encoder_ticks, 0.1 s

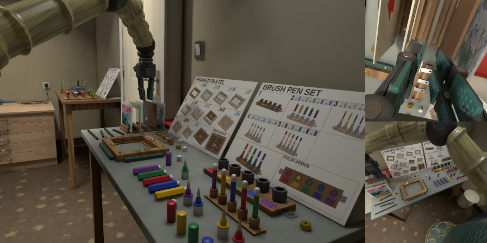R joints 123 -11 47 60 -35 -73 -31, 833 240 972, 0 -1 -100, 98 -19 0, 22. Torso joints 521. Camera 161 -872 1124, 61 76 -21, 78 -62 2
3442,1924,2583,2733,1649,1220,1701,22,521

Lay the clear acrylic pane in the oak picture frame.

3429,1917,2573,2741,1645,1245,1706,22,521
